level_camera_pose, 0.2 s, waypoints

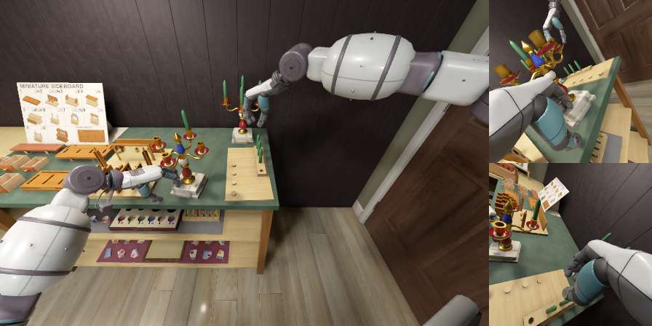R 44 326 657, -4 100 2, -74 -4 68, 23, tips 22 36 154, 34 79 155, 9 80 154. L -296 527 475, 25 93 26, -68 36 -63, 61, tips 22 -17 153, 30 -99 154, 6 -99 154. Base. Head -24 40. Camera 569, 0 63 77, 100 0 0
R511582414496600502426496568023t500500500i500500500m500500500 L426632369525593526432536437061t500500500i500500500m500500500 B500500500 E500500

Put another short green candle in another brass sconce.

R519606417498600503433496574023 L426636369524595522431533436046t500501500i500501500m501509500 B501500500 E502500
